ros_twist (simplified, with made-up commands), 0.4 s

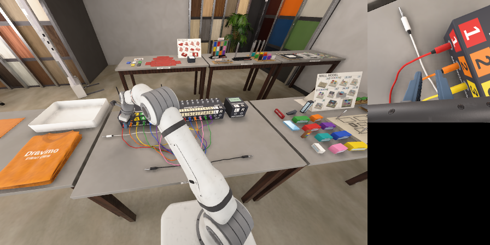R 631 433 933, 9 32 -94, 96 -28 0, 24. Base. Camera 6 139 1491, 73 -10 -68, -13 -99 0

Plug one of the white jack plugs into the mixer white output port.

twist: {linear: {x: -0.014, y: 0.235, z: -0.007}, angular: {x: 0.01, y: 0.00, z: 0.59}}
gripper: {position: 0.024}
cmd_vel: {linear: {x: 0.000, y: 0.000}, angular: {z: 0.000}}
